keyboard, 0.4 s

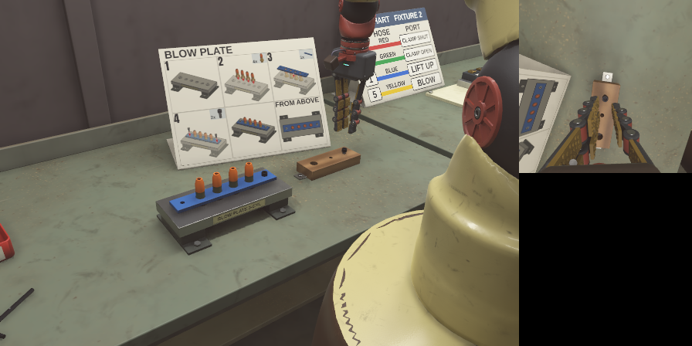R 216 423 1009, 1 100 0, 70 -1 -71, 20. Base. Camera 1392, 0 49 87, 100 0 0

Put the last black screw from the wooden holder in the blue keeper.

> f32 z3
